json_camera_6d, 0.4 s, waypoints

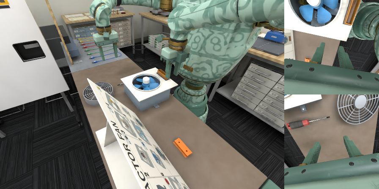R -176 -206 707, 2 74 67, -86 36 -37, 62. L 132 -92 578, 0 74 68, 86 -34 37, 36. Base. Camera 491, -1 -74 -67
{"right": {"position": [-0.176, -0.206, 0.707], "rotation": [0.512, 0.570, -0.643, -0.859, 0.359, -0.365], "gripper": 0.062}, "left": {"position": [0.132, -0.092, 0.578], "rotation": [-0.507, -0.582, 0.636, 0.862, -0.343, 0.374], "gripper": 0.036}, "base": [0.000, 0.000, 0.000]}

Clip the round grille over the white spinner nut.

{"right": {"position": [-0.231, -0.118, 0.638], "rotation": [0.509, 0.572, -0.643, -0.861, 0.351, -0.369], "gripper": 0.062}, "left": {"position": [0.159, -0.008, 0.473], "rotation": [-0.507, -0.574, 0.643, 0.862, -0.343, 0.373], "gripper": 0.036}, "base": [0.000, 0.000, 0.000]}
